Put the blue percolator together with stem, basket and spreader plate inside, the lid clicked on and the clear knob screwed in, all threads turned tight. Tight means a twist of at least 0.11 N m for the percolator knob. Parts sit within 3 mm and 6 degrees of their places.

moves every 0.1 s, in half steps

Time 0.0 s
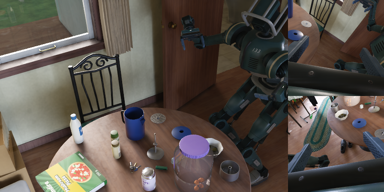C537 R568746691511543410401507491110e593781776 L636741574433528569566480572110e713783560

hold
B503499500
B511496500
B522491499
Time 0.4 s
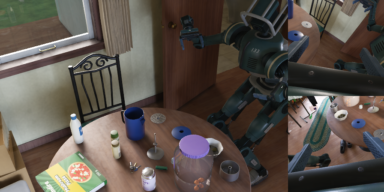C537 R565746691511543410401507491110e591781776 L633741574433528569566480572110e711783560

B533487499
B543483499
B550480498
B555478498
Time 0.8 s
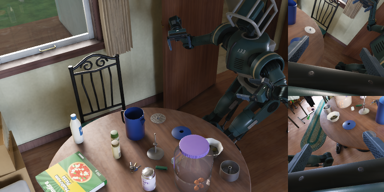C537 R544746692511543410401507491110e572781777 L611741575434528569566480572110e691783560

B559477498
B560477498
B558478498
B555479499
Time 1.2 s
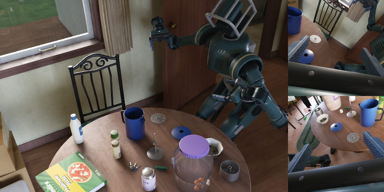C537 R519746693510543410401507492110e545781778 L585741576434528570567480572110e663783560

B551480499
B544483499
B535486499
B525490499
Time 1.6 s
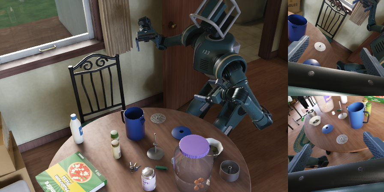C537 R496746694510543410401507492110e523781779 L562741576434528570567480571110e641783561

B513495499
hold
hold
hold
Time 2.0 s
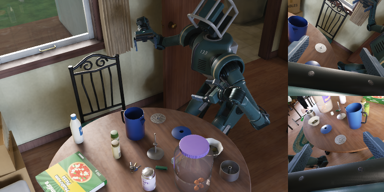C537 R495746694510543410401507492110e520781779 L560741577434528570567480571110e637783561

hold
hold
hold
L488510497493500497460
L474522491484498494460
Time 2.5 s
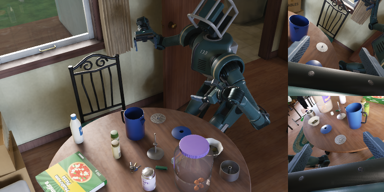C537 R494746695510543410401507492110e520781779 L558742576435532569567481572102e637782560

L459532488481494487460
L450542485481490477460
L444546481488484469460
L445546478493476466461
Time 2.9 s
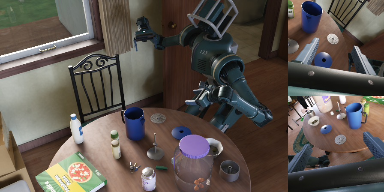C537 R494746695510543410401507492110e520781779 L547751572437551558556479580066e637773556

L445544478493472466500
L445544478493470466500
L443544479491466467500
L443544479491464470500
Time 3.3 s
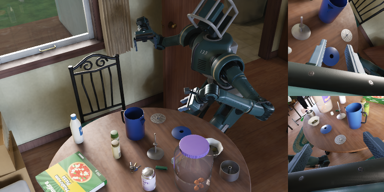C537 R494746694510543410401507492110e520781779 L535761568441570540529473592040e634758551

L445542478491464474500
L445542478491462477500
L444542476489460478500
L444540476489458481500
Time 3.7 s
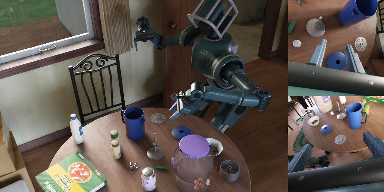C537 R494746695510543410401507492110e520781779 L523770563446582518497477597040e627740548

L442540478488458484500
L443540479488458487500e432426505
L445540478486456490500
L445538478485456493500
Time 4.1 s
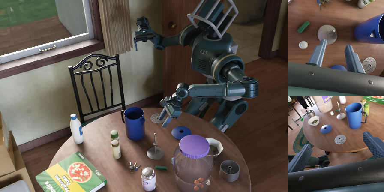C537 R494746694510543410401507492110e520781779 L512778558452588497469486594040e611723549

L446534480485462496500
L450532482483470497500
L462524485484480499500
L476514490489490498500
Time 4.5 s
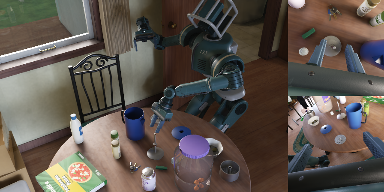C537 R494746695510543410401507492110e520781779 L501786554458587475447499585040e594713554

L488506497494496499500
hold
hold
hold
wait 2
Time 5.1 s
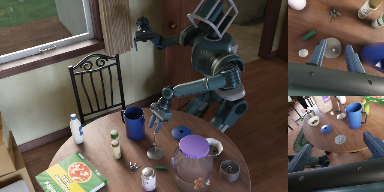C537 R494746695510543410401507492110e520781779 L500786554459587473446500584040e591712555

L504520502
L508540504
L505548504
L501544502
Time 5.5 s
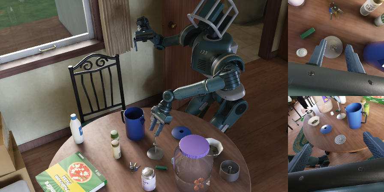C537 R494746694510543410401507492110e520781779 L501793554458587474446500584040e590714555

L501538502
L500528500
L502514499
hold
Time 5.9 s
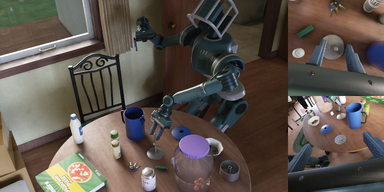C537 R494746695510543410401507492110e520781779 L501799554459587474446500584040e588716554

L500500500
L500500500500500500460
hold
L500500500
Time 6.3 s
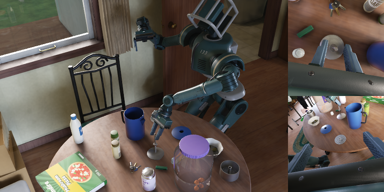C537 R494746695510543410401507492110e520781779 L501799554458587474446500584030e588716554

hold
hold
hold
hold
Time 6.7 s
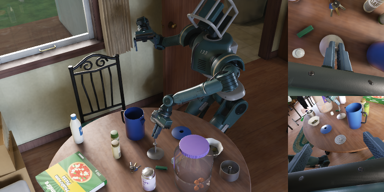C537 R494746695510543410401507492110e520781779 L501799554458587474446500584006e588716554

hold
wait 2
L500478500
L498454501500502500500e519492499
L495428506500508500500
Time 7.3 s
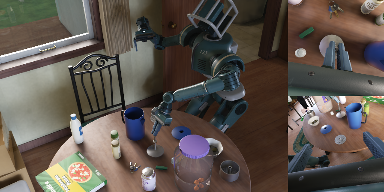C537 R494746695510542410401507492110e520781779 L501792555458587474447500585006e590715554

L493410510500516500500
L490398514500522500500
L487398517500526500500
L485398520501528502500
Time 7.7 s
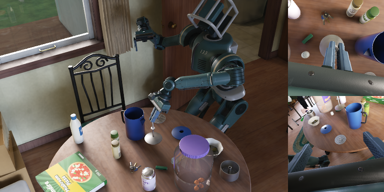C537 R494746695510543410401507492110e520781779 L499770558454587481463500593006e595710555

L483402524503530500500
L474410536502532499500
L461422552500534500500e470482517
L450446571500534500500e452486519
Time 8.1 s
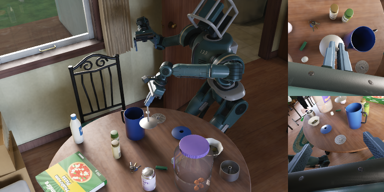C537 R494746695510543410401507492110e520781779 L492752567451587493486500599007e593706558

L442472581500532500500
L437490587501530502500
L437500587501530502500
L442512581500528500500
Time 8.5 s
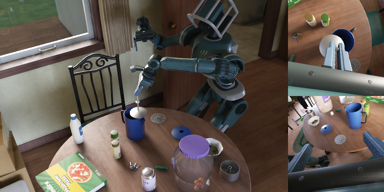C537 R494746695510543410401507492110e520781779 L479750585451587505509500600007e580703565

L451522569500524500500
L465524550501518502500e461516514
L479518530501510502500e476516505
L491510511501504502500
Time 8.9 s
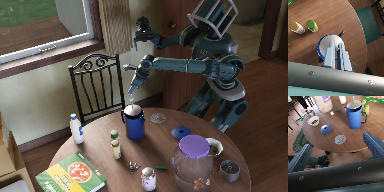C537 R494746694510543410401507492110e520781779 L472754595452587510521500598007e570706569

L498502504
L500500500
hold
L502502499
L507516493
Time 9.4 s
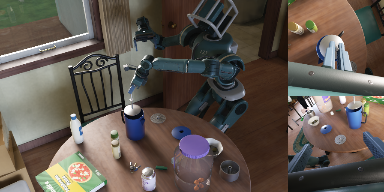C537 R494746695510543410401507492110e520781779 L472755595452587511521500598007e570706569

L512532489
L509554491
L502570496
L500580500
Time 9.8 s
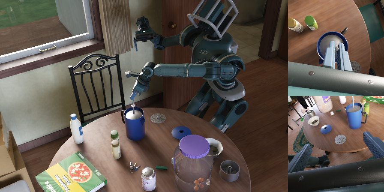C537 R494746695510543410401507492110e520781779 L474766593452587511521499598007e570709566

L500580500e489528491
L502582499e486530490
L502580499e484528494
L500576500e483526497
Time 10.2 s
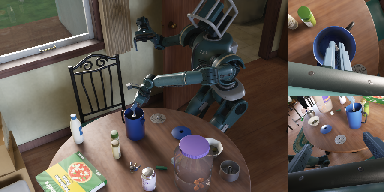C537 R494746695510543410401507492110e520781779 L474784593452587511521499598007e567715565

L500572500e483524500
L500556500e487518502
L501536502e491514501
L502516499e494510499
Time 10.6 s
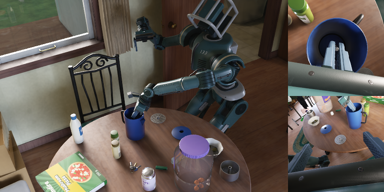C537 R494746694510543410401507492110e520781779 L474796594452587511521499598007e564719565

L500504500
L500498500498500501500
hold
hold
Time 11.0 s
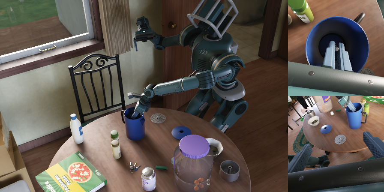C537 R494746695510543410401507492110e520781779 L474797594451587511521500598007e564719565

L500502503
L499502506
L498504504
L498506501500500500515
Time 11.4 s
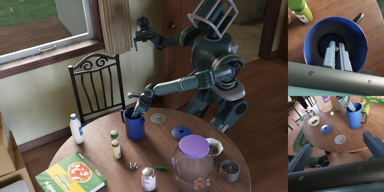C537 R494746695510543410401507492110e520781779 L474797594451587511521500598007e564719565

L500506500
hold
hold
hold
hold
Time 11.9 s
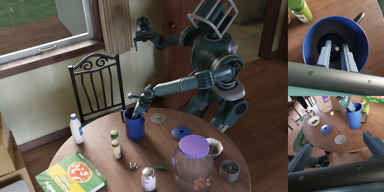C537 R494746695510543410401507492110e520781779 L474798594451587511521500598022e563720565

L500478500
L502452499
L506428498500498500500
L515424494500494497514
